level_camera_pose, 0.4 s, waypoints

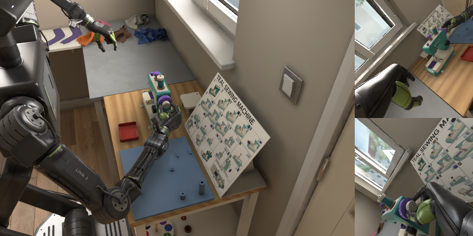R -52 759 982, -30 0 95, 95 -2 30, 15, tips 15 25 124, 15 66 125, 6 44 65, -10 41 58, -21 41 52. L -340 674 1331, 17 99 -2, -98 17 13, 29, tips 15 -16 124, 15 -77 125, 6 -43 74, -10 -40 66, -21 -39 60. Base. Camera 930, -1 64 77, 100 1 0
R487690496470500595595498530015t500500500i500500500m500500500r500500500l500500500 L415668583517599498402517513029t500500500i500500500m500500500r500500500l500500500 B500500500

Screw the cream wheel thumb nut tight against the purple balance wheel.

R487690496470500595573564523000t501515496i502485496m500501498r499501498l500501498 Lt500501500
